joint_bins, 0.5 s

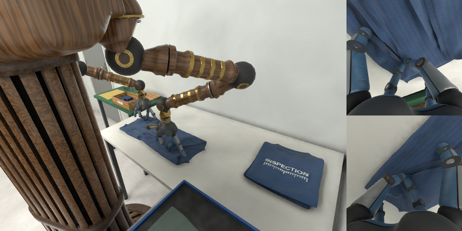R joints 62 78 -137 135 45 -69 114, 361 -237 34, 0 0 -100, 90 -45 0, 0, tips 0 -8 180, 115 0 177, 0 11 180, -127 0 173. L joints 28 76 -113 90 74 -67 54, 658 69 37, 0 0 -100, -97 26 0, 0, tips 0 10 180, 116 0 177, -1 -9 181, -118 0 176. Torso joints 440. Base. Camera -422 -579 694, 83 31 -47, 31 -95 -8

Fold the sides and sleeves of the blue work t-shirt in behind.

128 128 128 128 128 128 128 0 128 128 128 128 128 128 128 128 128 128 128 128 129 130 131 129 130 126 126 0 128 128 128 128 128 128 128 128 128 130 128 129 128 128 128 128
